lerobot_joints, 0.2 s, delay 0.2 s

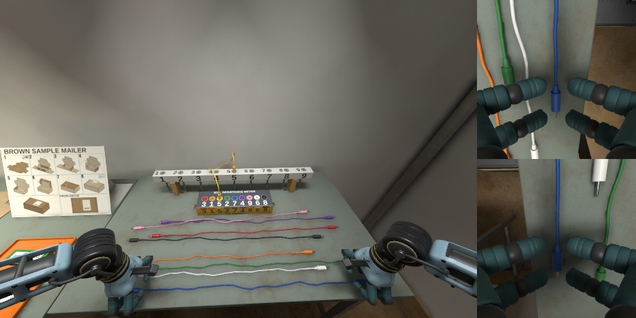R joints 99 101 -124 132 -106 72 -146, 298 -357 829, 0 5 -100, 100 0 0, 16, tips 19 -16 109, 19 16 109, -19 17 109, -19 -16 109. L joints 75 85 -102 138 -110 71 -125, 300 274 829, -1 -4 -100, -100 0 1, 16, tips 19 16 109, 19 -16 109, -19 -16 109, -19 17 109. Torso joints 678. Base. Camera 139 -3 1394, 81 -3 -59, -3 -100 0
{"right_j1.pos": 99.3, "right_j2.pos": 101.0, "right_j3.pos": -123.9, "right_j4.pos": 132.4, "right_j5.pos": -106.3, "right_j6.pos": 71.6, "right_j7.pos": -145.7, "right_grip.pos": 14, "right_thumb_x.pos": 18.6, "right_thumb_y.pos": -16.2, "right_thumb_z.pos": 109.1, "right_index_x.pos": 18.6, "right_index_y.pos": 15.9, "right_index_z.pos": 108.7, "right_middle_x.pos": -18.6, "right_middle_y.pos": 16.6, "right_middle_z.pos": 109.2, "right_ring_x.pos": -18.6, "right_ring_y.pos": -16.2, "right_ring_z.pos": 108.9, "left_j1.pos": 75.2, "left_j2.pos": 85.4, "left_j3.pos": -102.3, "left_j4.pos": 137.8, "left_j5.pos": -109.8, "left_j6.pos": 71.1, "left_j7.pos": -124.8, "left_grip.pos": 14, "left_thumb_x.pos": 18.6, "left_thumb_y.pos": 16.5, "left_thumb_z.pos": 108.9, "left_index_x.pos": 18.6, "left_index_y.pos": -15.9, "left_index_z.pos": 109.0, "left_middle_x.pos": -18.6, "left_middle_y.pos": -16.4, "left_middle_z.pos": 109.1, "left_ring_x.pos": -18.6, "left_ring_y.pos": 16.6, "left_ring_z.pos": 109.0, "t1.pos": 678.0, "forward.pos": 0.0, "left.pos": 0.0, "turn_left.pos": 0.0}

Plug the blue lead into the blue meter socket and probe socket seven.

{"right_j1.pos": 98.1, "right_j2.pos": 99.6, "right_j3.pos": -125.3, "right_j4.pos": 131.0, "right_j5.pos": -107.5, "right_j6.pos": 69.1, "right_j7.pos": -145.2, "right_grip.pos": 15, "right_thumb_x.pos": 18.6, "right_thumb_y.pos": -16.4, "right_thumb_z.pos": 109.2, "right_index_x.pos": 18.6, "right_index_y.pos": 16.4, "right_index_z.pos": 108.7, "right_middle_x.pos": -18.6, "right_middle_y.pos": 17.2, "right_middle_z.pos": 109.4, "right_ring_x.pos": -18.6, "right_ring_y.pos": -17.0, "right_ring_z.pos": 109.4, "left_j1.pos": 73.7, "left_j2.pos": 84.6, "left_j3.pos": -103.4, "left_j4.pos": 136.7, "left_j5.pos": -112.2, "left_j6.pos": 69.1, "left_j7.pos": -124.3, "left_grip.pos": 15, "left_thumb_x.pos": 18.6, "left_thumb_y.pos": 16.8, "left_thumb_z.pos": 109.1, "left_index_x.pos": 18.6, "left_index_y.pos": -16.7, "left_index_z.pos": 109.1, "left_middle_x.pos": -18.6, "left_middle_y.pos": -16.7, "left_middle_z.pos": 109.5, "left_ring_x.pos": -18.6, "left_ring_y.pos": 17.2, "left_ring_z.pos": 109.5, "t1.pos": 678.0, "forward.pos": -0.1, "left.pos": 0.0, "turn_left.pos": 0.0}
